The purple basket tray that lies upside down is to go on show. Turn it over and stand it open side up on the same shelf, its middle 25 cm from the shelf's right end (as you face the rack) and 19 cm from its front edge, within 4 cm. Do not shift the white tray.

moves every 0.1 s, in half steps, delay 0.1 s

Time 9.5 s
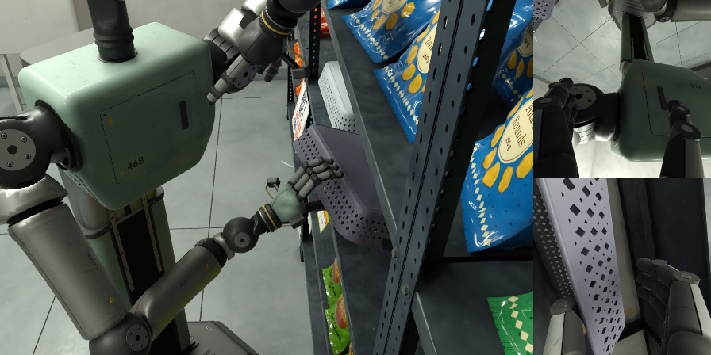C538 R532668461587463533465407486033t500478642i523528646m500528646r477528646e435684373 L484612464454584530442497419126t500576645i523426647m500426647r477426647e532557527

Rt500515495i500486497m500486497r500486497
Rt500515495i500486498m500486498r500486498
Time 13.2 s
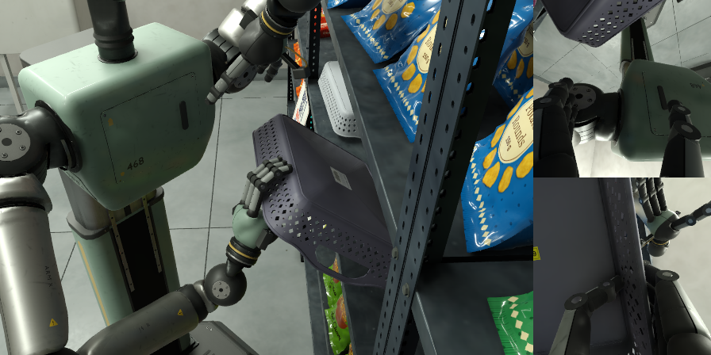C538 R503635425547425547419443490000t500495640i523509646m500509645r477508645e419661341 L484612464454584530442497419126t500576645i523426647m500426647r477426647e532557527

R418476424472506508500r500489495e363390436
R418480427471504513500e346392460
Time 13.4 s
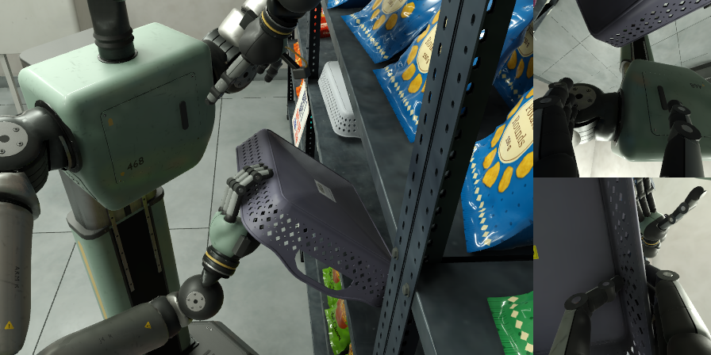C538 R495632416550432554420440498000t500494640i523509646m500509645r477508645e406649332 L484612464454584530442497419126t500576645i523426647m500426647r477426647e532557527

R417484428473502517500e331398487
R414488431476500519500e321412518
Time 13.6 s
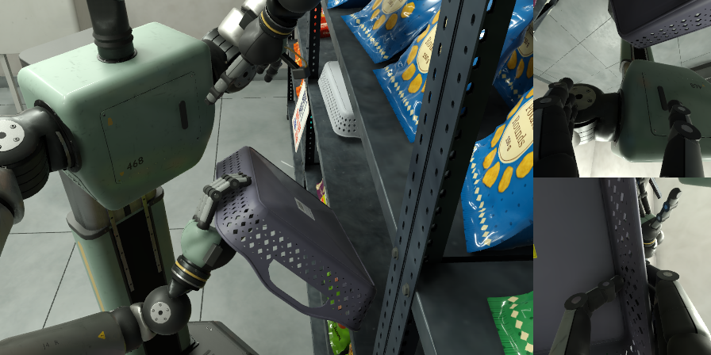C538 R486630408554441560423436507000t500494640i523509646m500509645r477508645e389637327 L484612464454584530442497419126t500576645i523426647m500426647r477426647e532557527

R411490434476498519500
R412494437476496519500
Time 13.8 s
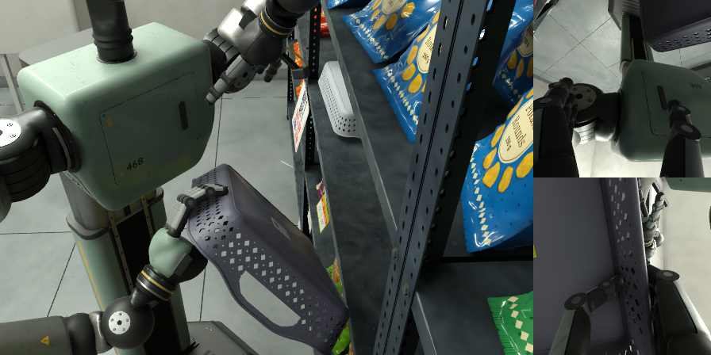C538 R476629401559451565429431513000t500494640i523509646m500509645r477508645e369627329 L484612464454584530442497419126t500576645i523426647m500426647r477426647e532557527

R408496439478492521500
R405496442478490521500
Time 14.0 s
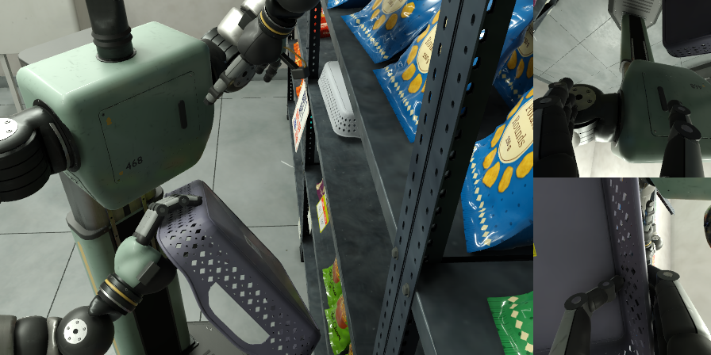C538 R467629394562462569434427519000t500494640i523509646m500509645r477507645e349621338 L484612464454584530442497419126t500576645i523426647m500426647r477426647e532557527

R407496446475488518500t500513494i500489495m500490496
R409496453473486517500
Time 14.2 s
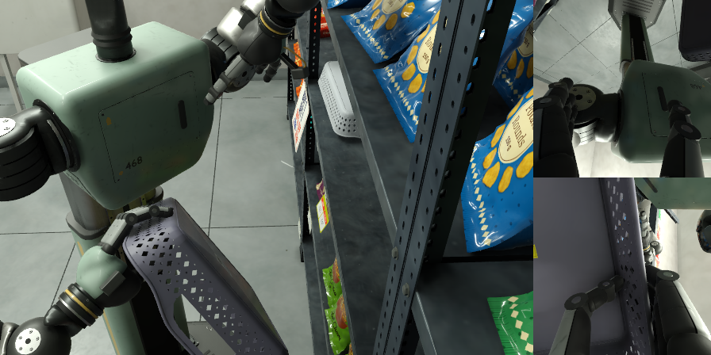C538 R456629388562473574439424524000t500494641i523509646m500508645r477508645e334621350 L483612464454584530442497419126t500576645i523426647m500426647r477426647e532557527

R417496462470484517500
R426496473469482516500i500491497
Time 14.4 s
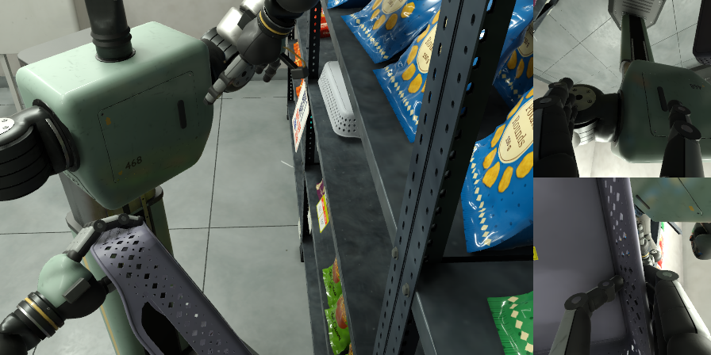C538 R446629382559485579443423529000t500494641i523508646m500508646r477508645e325621359 L483612464455584530442497419126t500576645i523426647m500426647r477426647e532557527

R439492483470480514500
R451490490470480511500t500514493i500489495
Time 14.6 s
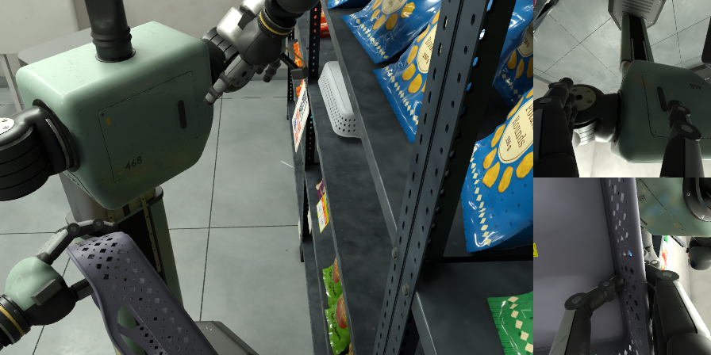C538 R438629379555498583445424534000t500494641i523509646m500508646r477507645e322620364 L483612464455584530442497419126t500576645i523426647m500426647r477426647e532557527

R466490503467478509500
R478490511467478509500i500486493m500490495r500492496
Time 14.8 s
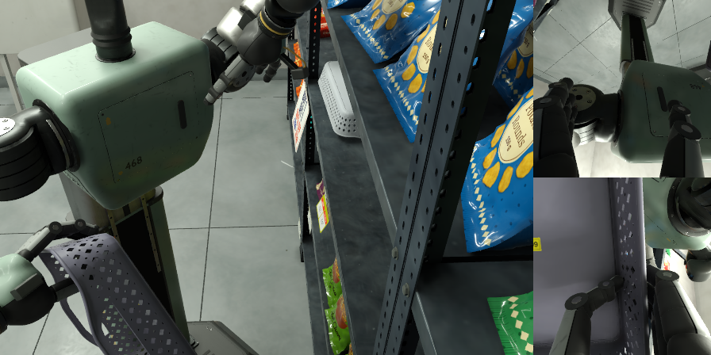C538 R432629378549510587447425539000t500494641i523510647m500508646r477506645e322618364 L483612464455584530442497419126t500576645i523426647m500426647r477426647e532557527

R489490517468478507500
R496490523468478504500
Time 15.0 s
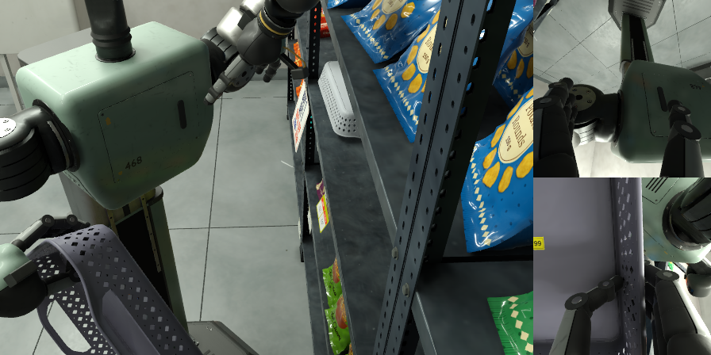C538 R429628379541523588446428544000t500494641i523510647m500508646r477506645e324615360 L483612464455584530442497419126t500576645i523426647m500426647r477426647e532557527

R503490528468478504500
R509492530469476503500
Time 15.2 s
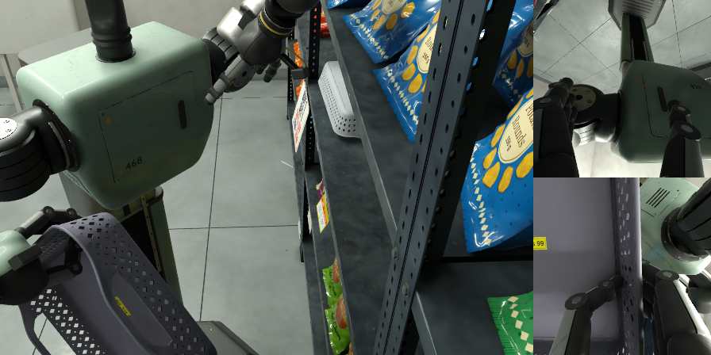C538 R428628381534534588444433548000t500494641i523510646m500508645r477506645e328614355 L484612464455584530442497419126t500576645i523426647m500426647r477426647e532557527

R515494536470476501500t500516492i500487494m500490496
R519494537470474501500
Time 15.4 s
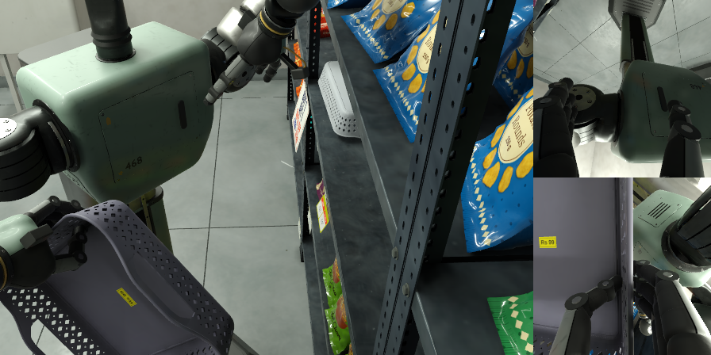C538 R428627384525545586440438550000t500493642i523509646m500508645r477506645e335613349 L483612464455584530442497419126t500576645i523426647m500426647r477426647e532557527

R523496538470474501500
R528498539470474499500t500517490m500491496r500493497e592474449
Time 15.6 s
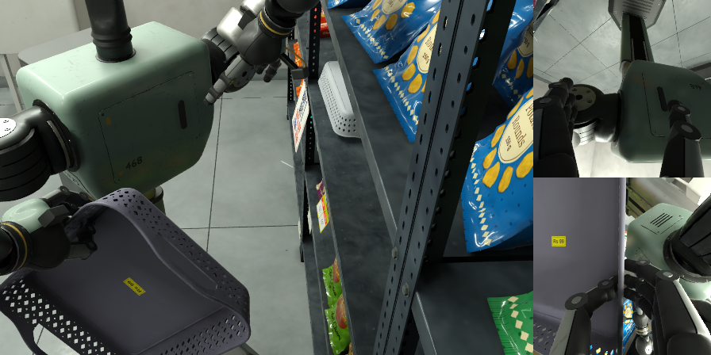C538 R430627388517554582436443551000t500492642i523509646m500508646r477506645e343612342 L483612464455584530442497419126t500576645i523426647m500426647r477426647e532557527

R531500538471474497500
R531502538473474495500e592460464
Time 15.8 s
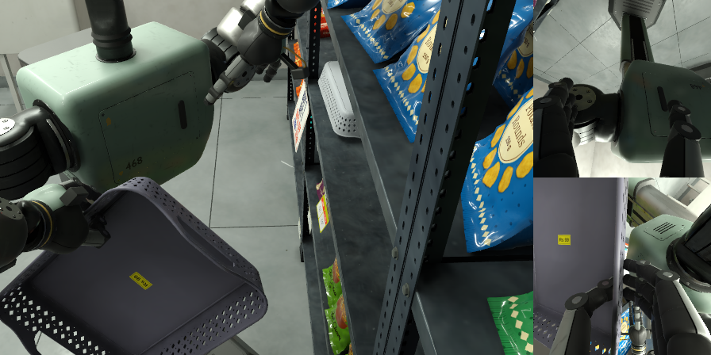C538 R433628391509563577431449550000t500492642i523509646m500508646r477506645e352610336 L484612464455584530442497419126t500576645i523426647m500426647r477426647e532557527

R533504538475472492500e586450475
R536506538476472491500e580440485
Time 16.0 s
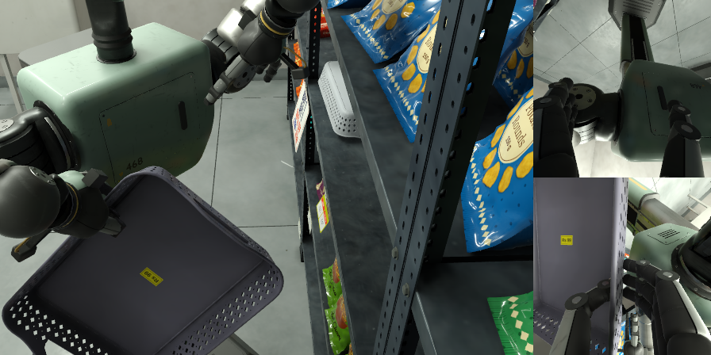C538 R436628395502571570425455548000t500492643i523509646m500508646r477506645e363605332 L484612464455584530442497419126t500576645i523426647m500426647r477426647e532557527

R536506538475474490500e582436495
R537508536473474488500e585442498
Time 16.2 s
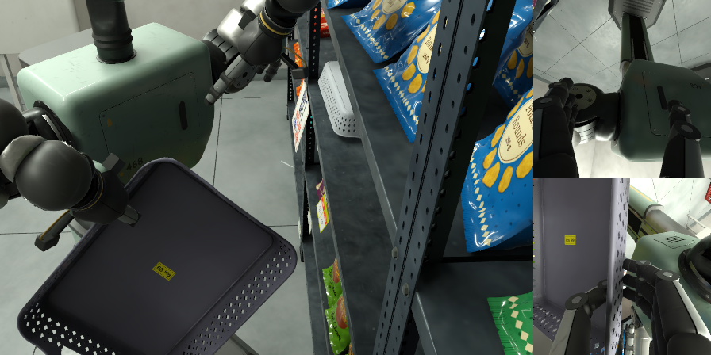C538 R440629399497577564419461543000t500492643i523509646m500508646r477506645e372599330 L484612464455584530442497419126t500576645i523426647m500426647r477426647e532557527

R539510535476474485500t500519489i500488495r500494498e586450503
R540512533479474485500e582454508
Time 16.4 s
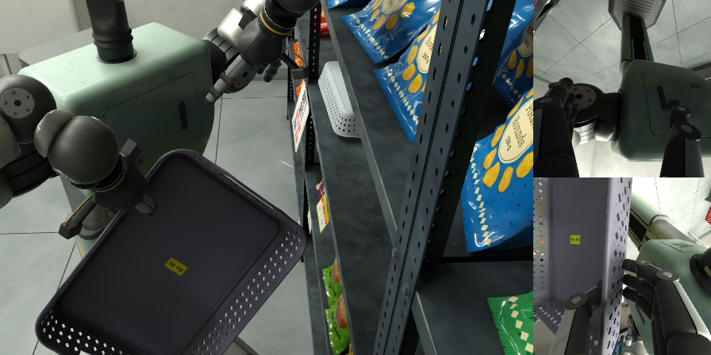C538 R445631402494583555413468538000t500491643i523509646m500508646r477506645e381592330 L484612464455584530442497419126t500576645i523426647m500426647r477426647e532557527

R538512532480474483500e575454516
R540514530478472482500e563444524
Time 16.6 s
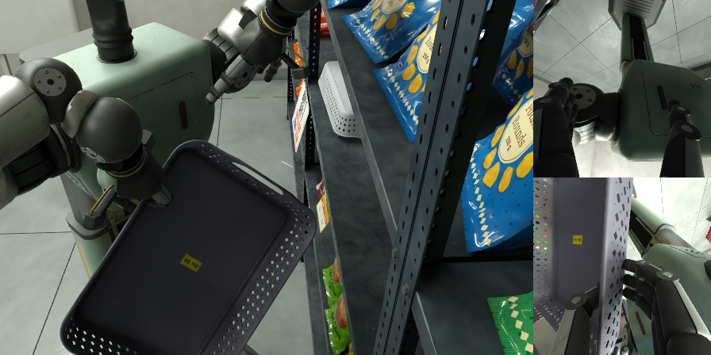C538 R449633406493588547408476531000t500491643i523509646m500508646r477506645e391587330 L484612464455584530442497419126t500576645i523426647m500426647r477426647e532557527

R540516530478472479500e558446527
R538516529481474479500e555460525
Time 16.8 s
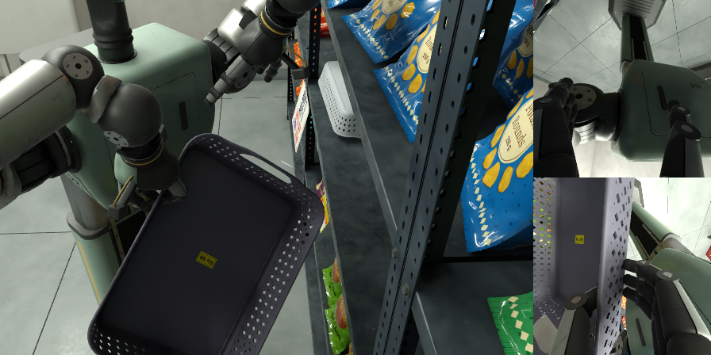C538 R454635409493592539404484522000t500491643i523509646m500508646r477506645e398581333 L484612464455584530442497419126t500576645i523426647m500426647r477426647e532557527

R538518526482474478500
R541518523484476476500t500521488m500492497r500494498
